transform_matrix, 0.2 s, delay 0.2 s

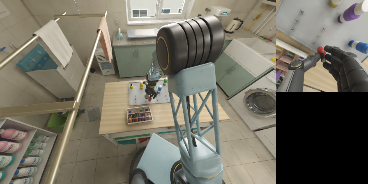R 512 400 107, 9 -3 -100, 93 -35 9, 12, tips 0 -17 176, 30 15 178, 0 18 179, -30 14 177. Base. Head 31 53. Camera 4 242 874, 51 31 -80, 51 -86 0
matrix: 0.351 0.932 0.089 0.512 0.936 -0.351 -0.026 0.400 0.007 0.093 -0.996 0.107; gripper: 0.012; thumb: 0.000 -0.017 0.176; index: 0.030 0.015 0.178; middle: 0.000 0.018 0.179; ring: -0.030 0.014 0.177
base: 0.000 0.000 0.000
head: 0.539 0.930

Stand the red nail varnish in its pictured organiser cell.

matrix: 0.351 0.931 0.096 0.456 0.936 -0.350 -0.031 0.397 0.005 0.101 -0.995 0.172; gripper: 0.000; thumb: 0.000 -0.013 0.175; index: 0.030 0.015 0.177; middle: 0.000 0.013 0.178
head: 0.537 0.929
